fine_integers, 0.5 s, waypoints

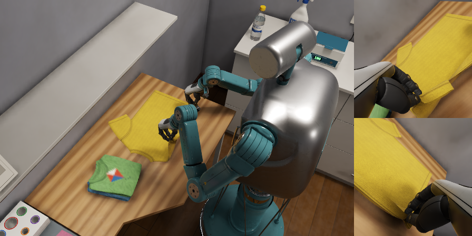R 436 -155 45, -17 0 -98, 98 0 -17, 0, tips 12 44 122, 22 51 124, 3 56 125. L 414 120 101, -18 0 -98, -98 0 18, 0, tips 14 -46 122, 23 -54 125, 5 -54 125. Base. Camera 12 896 1272, 28 -58 -76, -88 -48 4
43592,-15456,4538,-21330,-21303,1893,0,1208,4444,12160,2175,5134,12370,312,5568,12463,41419,11989,10118,21296,-21233,-1985,0,1385,-4568,12165,2309,-5376,12504,499,-5381,12502,0,0,0

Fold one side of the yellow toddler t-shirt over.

44968,-15524,4588,-20863,-20906,2623,0,1925,6958,10826,1961,3464,11542,456,4515,11951,46711,12036,10031,20864,-20813,-2688,0,1869,-7173,10741,1931,-3394,11515,514,-4257,11885,-11,6,1
